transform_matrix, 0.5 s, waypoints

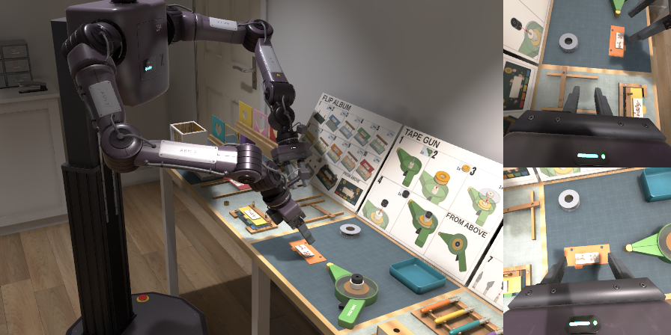R 625 -170 66, 40 36 -85, 67 -74 0, 78. L 566 53 100, 40 -40 -83, -71 -70 0, 28. Camera 899 -1435 771, -29 88 -38, 95 31 0
right matrix: 0.630 0.667 0.398 0.625 0.563 -0.745 0.357 -0.170 0.535 -0.001 -0.845 0.066; gripper: 0.078
left matrix: 0.580 -0.712 0.396 0.566 -0.590 -0.702 -0.399 0.053 0.562 -0.002 -0.827 0.100; gripper: 0.028

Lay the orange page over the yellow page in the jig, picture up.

right matrix: 0.630 0.667 0.398 0.625 0.563 -0.745 0.358 -0.170 0.535 -0.001 -0.845 0.066
left matrix: 0.572 -0.712 0.406 0.623 -0.580 -0.702 -0.413 0.091 0.579 0.001 -0.815 0.110
